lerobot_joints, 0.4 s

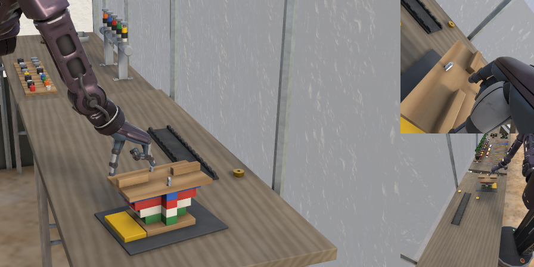R joints 8 128 -74 126 111 17 -6, 253 -459 149, 2 -2 -100, 99 -10 3, 58, tips 12 -10 103, 13 86 105, 6 37 63, -8 34 56, -18 32 50. Torso joints 708. Base. Camera -357 -1494 676, 57 75 -35, 80 -60 2
{"j1.pos": 8.3, "j2.pos": 128.1, "j3.pos": -74.2, "j4.pos": 125.6, "j5.pos": 110.6, "j6.pos": 17.5, "j7.pos": -5.9, "grip.pos": 72, "thumb_x.pos": 12.2, "thumb_y.pos": -9.9, "thumb_z.pos": 103.2, "index_x.pos": 13.2, "index_y.pos": 85.7, "index_z.pos": 105.0, "middle_x.pos": 5.6, "middle_y.pos": 36.5, "middle_z.pos": 62.6, "ring_x.pos": -8.0, "ring_y.pos": 33.5, "ring_z.pos": 55.8, "little_x.pos": -17.8, "little_y.pos": 32.4, "little_z.pos": 49.7, "t1.pos": 707.7, "forward.pos": 0.0, "left.pos": 0.0, "turn_left.pos": 0.0}

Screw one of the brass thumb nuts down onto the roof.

{"j1.pos": 10.2, "j2.pos": 129.3, "j3.pos": -74.5, "j4.pos": 126.0, "j5.pos": 108.4, "j6.pos": 15.7, "j7.pos": -3.6, "grip.pos": 73, "thumb_x.pos": 12.1, "thumb_y.pos": -10.3, "thumb_z.pos": 103.9, "index_x.pos": 13.2, "index_y.pos": 88.2, "index_z.pos": 104.0, "middle_x.pos": 5.6, "middle_y.pos": 36.6, "middle_z.pos": 62.7, "ring_x.pos": -8.0, "ring_y.pos": 33.5, "ring_z.pos": 55.8, "little_x.pos": -17.4, "little_y.pos": 32.4, "little_z.pos": 49.0, "t1.pos": 707.7, "forward.pos": 0.0, "left.pos": 0.1, "turn_left.pos": 0.0}
